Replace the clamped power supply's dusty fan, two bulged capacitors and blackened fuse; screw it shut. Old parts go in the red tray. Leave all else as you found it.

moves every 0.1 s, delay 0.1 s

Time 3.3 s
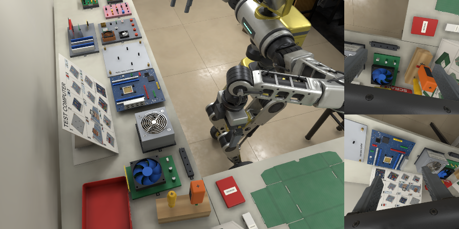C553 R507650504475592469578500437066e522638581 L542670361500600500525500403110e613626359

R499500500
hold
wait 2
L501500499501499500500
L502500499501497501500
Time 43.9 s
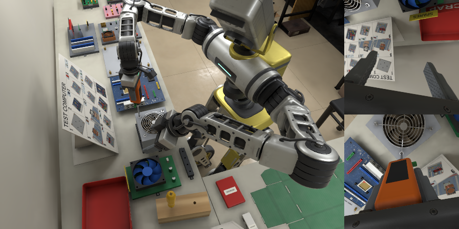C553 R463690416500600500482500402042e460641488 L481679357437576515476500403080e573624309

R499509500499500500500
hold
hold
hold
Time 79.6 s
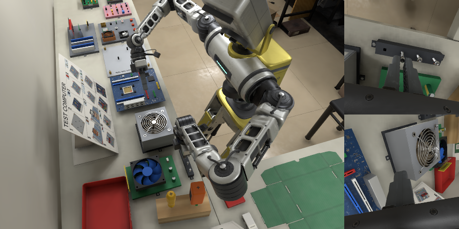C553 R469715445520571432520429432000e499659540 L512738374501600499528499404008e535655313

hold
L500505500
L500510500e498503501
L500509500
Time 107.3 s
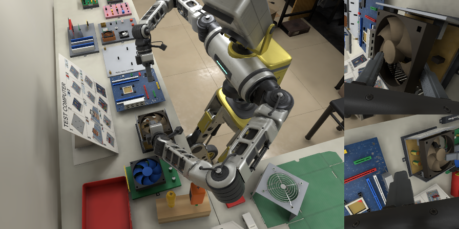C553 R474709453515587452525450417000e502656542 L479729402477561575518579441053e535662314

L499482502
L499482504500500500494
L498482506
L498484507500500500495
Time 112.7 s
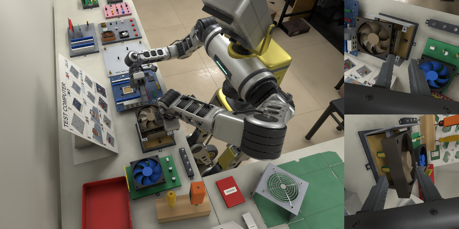C553 R469724433531547417516411456048e513714515 L494694384490594533528534410025e548613320

L516486478483500495500
L515487480484500495500e505490507
L511490485488500496500e502497502
L505495492494500498500e501500500
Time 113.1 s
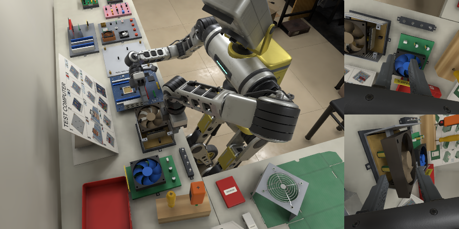C553 R469724433530547417516412456048e513714515 L502687374498600505529505405025e552606325

L501499498
hold
hold
hold
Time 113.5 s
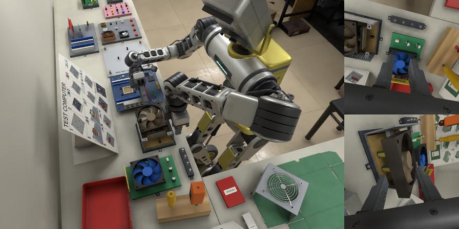C553 R469724433530547417516412456048e513714515 L503686372500600500529500404025e552606325

hold
hold
L500501501
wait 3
R504506490
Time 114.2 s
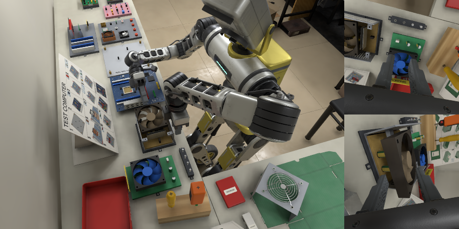C553 R469724433530547417516412456048e513714515 L503686372500600500529500404025e552606325

R508511481
R508512479
R506509483
R504500488
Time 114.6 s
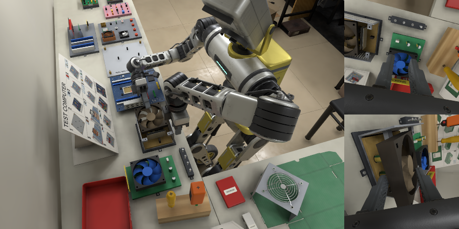C553 R472728426530547417516412456048e513716512 L503686372500600500529500404025e552606325

R503491493
R502486495
R502486496
R501491497500499500500
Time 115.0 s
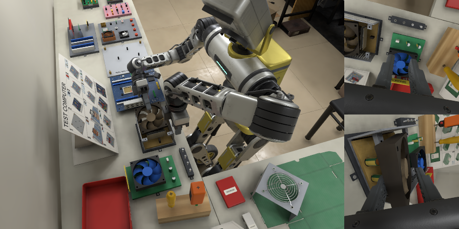C553 R473724422530547417516412456048e512717511 L503686372500600500529500404025e552606325

hold
hold
R500500501500500500460
R500500500500500500460
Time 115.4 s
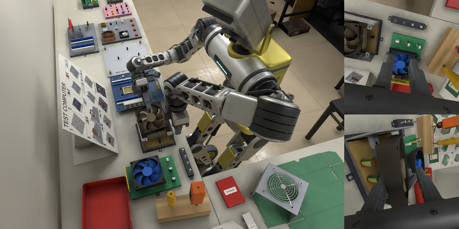C553 R474723422531547417516412456043e511716510 L503686372500600500529500404025e552606325

R500500500500500500473
hold
hold
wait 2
R500493502
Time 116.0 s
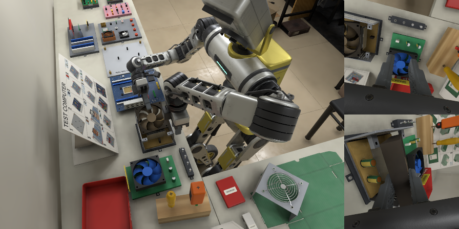C553 R474723422531546417516411456025e511716510 L503686372500600500529500404025e552606325

R500485503
R501474504
R501466504e490495502
R500458502
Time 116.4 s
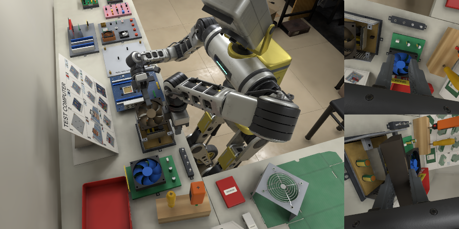C553 R474715423531547418516412456025e509715512 L503686372500600500529500404025e552606325

R500455500
R500460500
R501470500
R500483500
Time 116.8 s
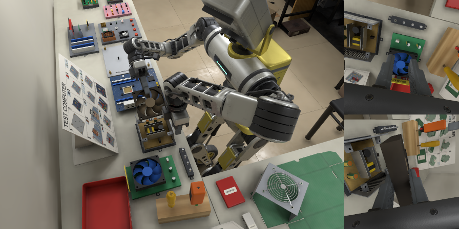C553 R474697424531547418516412455025e501711511 L503686372500600500529500404025e552606325

hold
hold
hold
hold
B500500501
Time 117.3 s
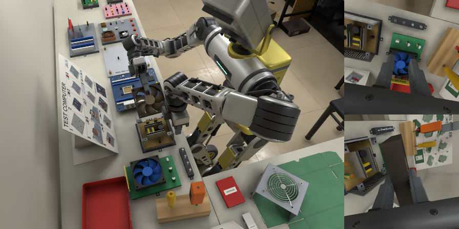C553 R474695424531547417516412456025e499709511 L503686372500600500529500404025e552606325

B500500509
B500500523
L501500499 B500500539
R501500499 B500500553
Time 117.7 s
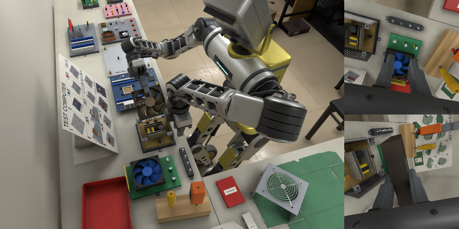C553 R474695419535547419518412457025e497709509 L506686369500600500534500406025e555606325

B500500563
R500499499 B500500568
R500499499 B500500569
B500500566
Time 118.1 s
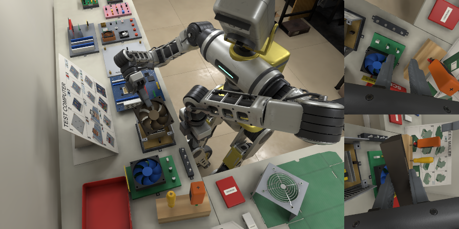C553 R478695401550547427526412461025e483709494 L519686358500600500551500414025e574606324

B500500559
B500500547
B500500532
R499500501 B500500515
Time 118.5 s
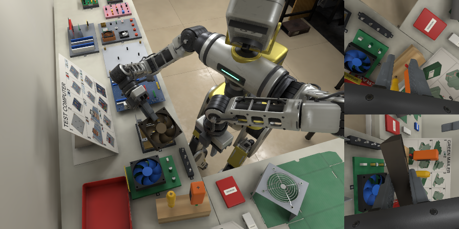C553 R484695386561547436532412466025e473709478 L531686350500600500564500424025e593606326

R499500502 L499500501
hold
hold
hold
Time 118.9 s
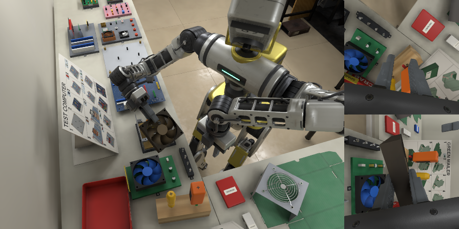C553 R484695386562547437533412466025e472710476 L532686350500600500565500424025e596606327

R492501488502503501500
R484502475503506502500
R477503464505509502500
R473504459506510503500
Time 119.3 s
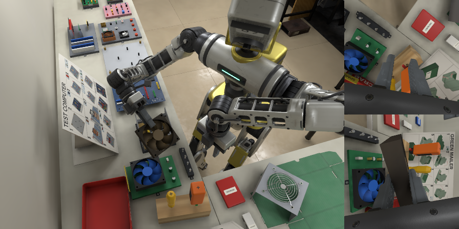C553 R481695380558550436533413463025e470708472 L532686350500600500565500424025e596606327

R471504457506511503500
R471504456506511503500e490491462
R471503456506511503500e492489461
R471503456506511504500e493486461
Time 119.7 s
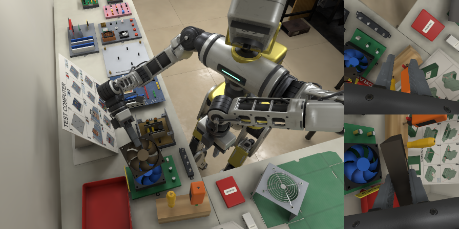C553 R468697359545559433529420448025e464704456 L532686350500600500565500424025e595606327

R471504457506512504500e494484462
R471504457506512503500e496482462
R471504457506511503500e498479461
R471503457506511504500e500477460
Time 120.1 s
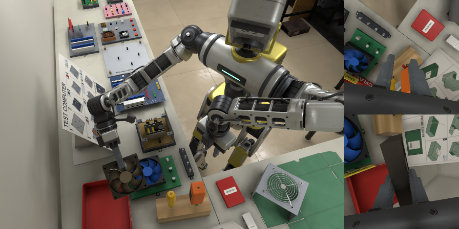C553 R456699340530568433524427436025e462697439 L532686350500600500565500424025e595606327

R472504457506511504500
R473506459505511504500
R477514467504509503500
R483523477503506502500
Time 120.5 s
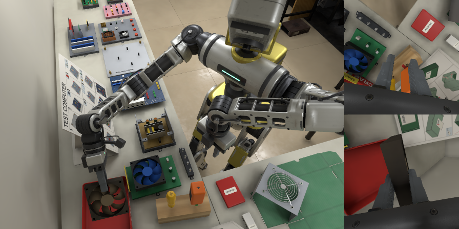C553 R446701324518574435518433428025e463686422 L532686350500600500565500424025e596606327

R491527488502503501500
R498526496
R500516500
R500506501
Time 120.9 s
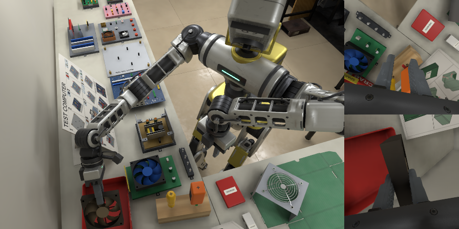C553 R441713318512577437515436425025e466684416 L532686350500600500565500424025e596606327

hold
hold
R502510496
R503521492499501500500
R503528494
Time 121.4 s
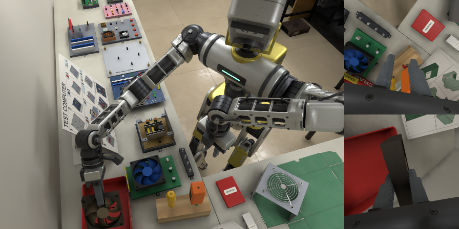C553 R441715317513577437515436425025e466685416 L532686350500600500565500424025e596606327

R500527498
R500522500
R500514500500500500530
hold
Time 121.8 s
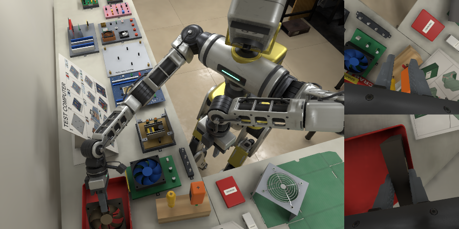C553 R442726316512576436514435425025e469688414 L532686350500600500565500424025e596606327

hold
hold
hold
R500501500
hold
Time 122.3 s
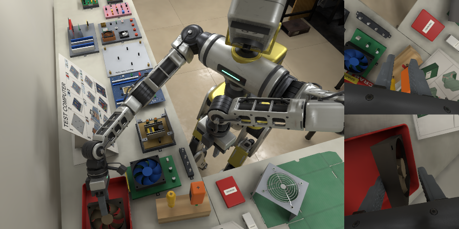C553 R442727316512576437514435425055e469688414 L532686350500600500565500424025e596606327

hold
hold
R500505502502500500504
R499511504504500501508
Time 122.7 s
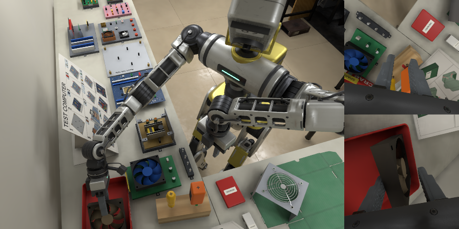C553 R442728316512576437514435425055e469688414 L532686350500600500565500424025e596606327

R499514504505500501500
R500515503505500501504
R500516503505500501500
R499516502505500501500
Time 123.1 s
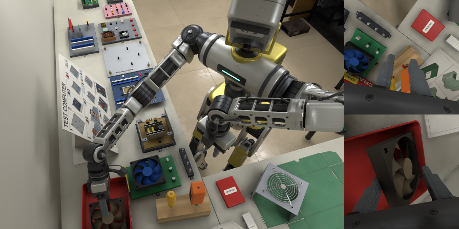C553 R442733317511581442515441421067e470687413 L532686350500600500565500424025e596606327

R499517502505500501500
R500517501505500501500
R500512503505500501500
R499505505504500501500
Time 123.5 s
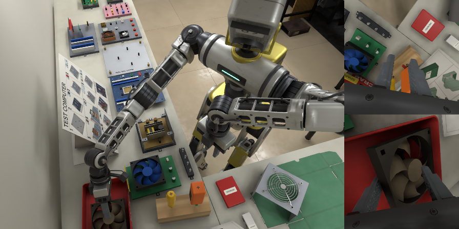C553 R441741318510585448516447417067e473684408 L532686350500600500565500424025e596606327

R499503506504500501500
R499502506504500501500
R500500505
R499499505
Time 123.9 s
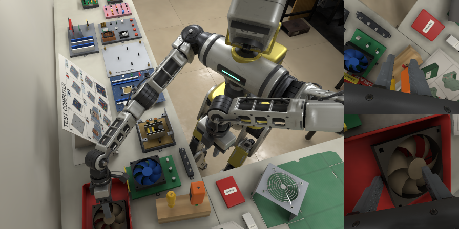C553 R441743320509588453517453414067e473683407 L532686350500600500565500424025e596606327

hold
hold
hold
R499490503
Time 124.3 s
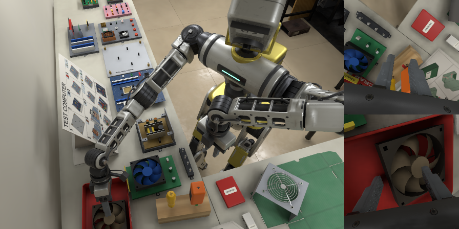C553 R441742322508588454517453413067e472685409 L532686350500600500565500424025e596606327

R498480507e492506513
R498473511e490507517
R499469512
R499460511
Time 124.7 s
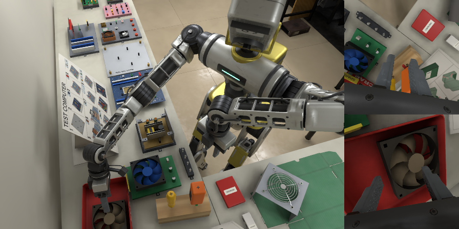C553 R440737324508588454517453413067e469687414 L532686350500600500565500424025e596606327

R501454512500499499460
R508461524500496499460
R515476539500493499460
R520489548500491499474e490522545
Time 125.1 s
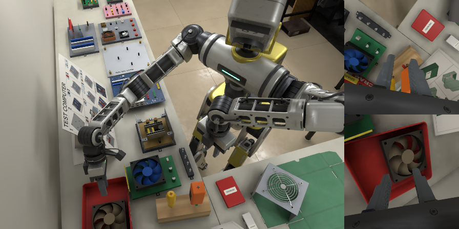C553 R441717331510588454519453414026e463686422 L532686350500600500565500424025e595606327

R522495551499491499500e493522546
R522497552499491499500e495518547
R521497552500490499500e497513547
R522497552500490499500e499509546
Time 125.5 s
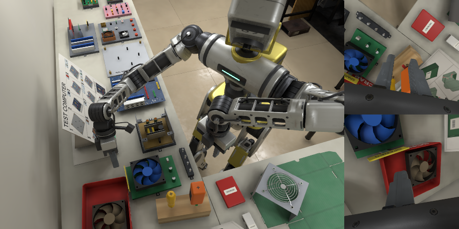C553 R450714353516588454529452417000e459695442 L532686350500600500565500424025e596606327

R522497552500490499500e501506547
R522497552500490499500
R521497551500491499500
R521497551499491499500
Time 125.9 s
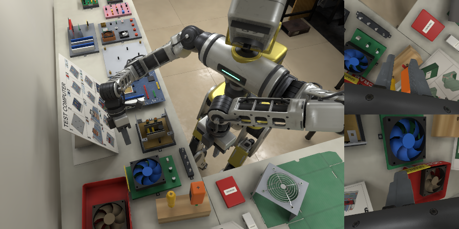C553 R459712376522587457540451423000e459697462 L532686350500600500565500424025e596606327

R521497552499490499500
R522497552500490499500e511486553
R521497550500491499500e515483552
R518497543500492499500e516482546
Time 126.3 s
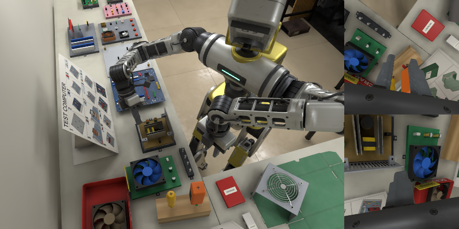C553 R467710398528587459550451429000e462693486 L532686350500600500565500424025e596606327

R513497533500494499500
R507499518500496499500
R502500506
hold
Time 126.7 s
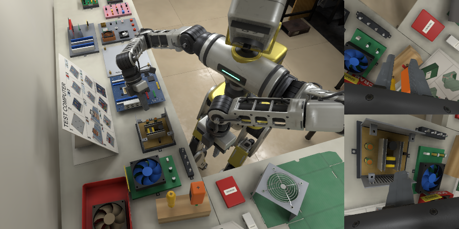C553 R473709412532587462556450434000e467687500 L532686350500600500565500424025e596606327

hold
hold
hold
R499501501
hold
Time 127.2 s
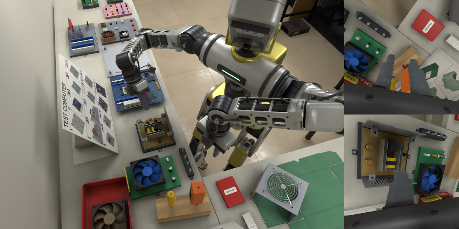C553 R473709413533587462556450434000e467686500 L532686350500600500565500424025e596606327

hold
hold
B500500496
B500500485
B500500469
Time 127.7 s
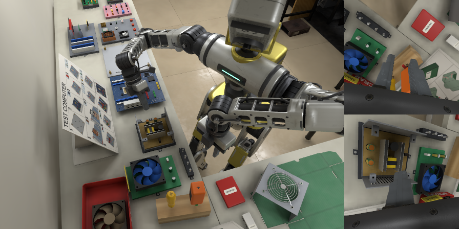C553 R473709413532587462556450434000e468687501 L532686350500600500565500424025e595606327

L499500501 B500500453
R500500501 B500500442
R500500501500501500500 B500500434
B500500431
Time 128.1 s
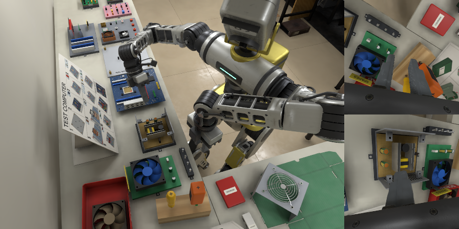C553 R472709426527587458547450427000e478687513 L522686356500600500555500416025e582606324

B500500433
B500500439
B500500448
B500500462
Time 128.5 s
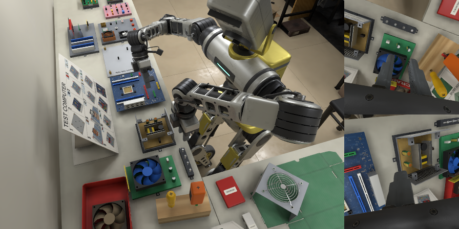C553 R473709446518587453531450419000e497687530 L508686367500600500537500407025e560606324

B500500478
R500500499
R500500499500499500500 L501500499
hold
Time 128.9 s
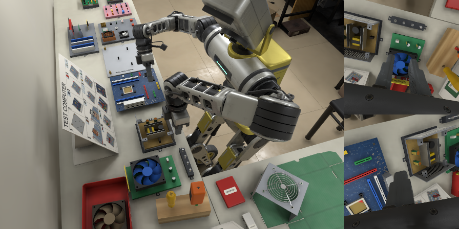C553 R475709453514587452525450417000e505687535 L504686372500600500530500405025e552606325

hold
hold
L493508510
L486517520
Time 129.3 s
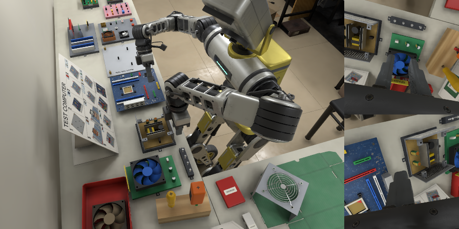C553 R475709453515587452526450417000e504687535 L504686372500600500530500405025e553606325

L480523529
L477526534e460506530
L476529536e460509534
L476529536e462514534
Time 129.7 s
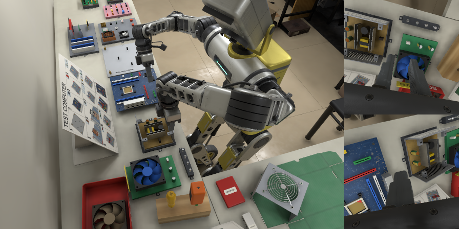C553 R475709453515587452526450417000e504686535 L496695383500600499530499405025e538608334

L476529536e465518534
L476528536501501501500e468520534
L476529536e471523534
L475529535e474526535
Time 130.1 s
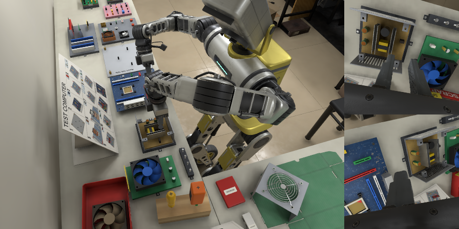C553 R475709453515587452526450417000e504686535 L485708398500600500530500404025e522615349

L475529535e476530534
L476527535e478538527
L480523530e482541517
L485518521e487536511
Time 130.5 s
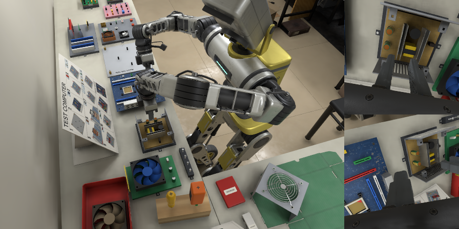C553 R475709453515587452526450417000e504686535 L475720414500600500529500404025e511629363

L492509511e493522505
L497503504e498508501
hold
hold
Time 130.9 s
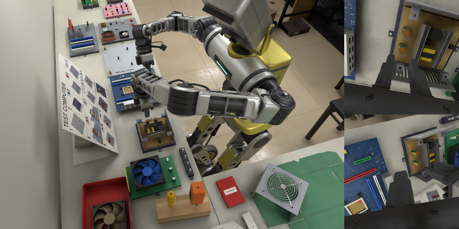C553 R475709453515587452526450417000e504687535 L471725420500600500529500404025e508639366

hold
hold
L500499499
hold
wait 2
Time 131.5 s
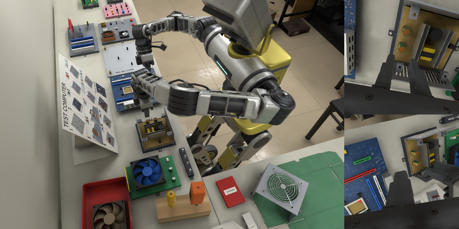C553 R475709453515587452526450417000e504687535 L471725419500600500529500404025e508639366

L500511499
L500524499e496522497
L501532499e495535494
L500533499e496533498
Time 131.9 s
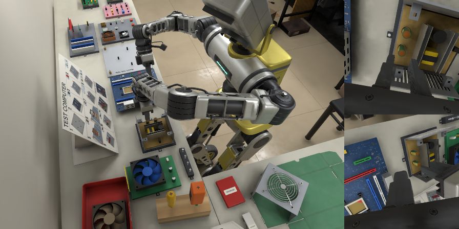C553 R475709453515587452526450417000e504686535 L471730419500600500529500404025e507643365

L500527500e498523501
L500520501500501500500e499519501
L500511500
hold
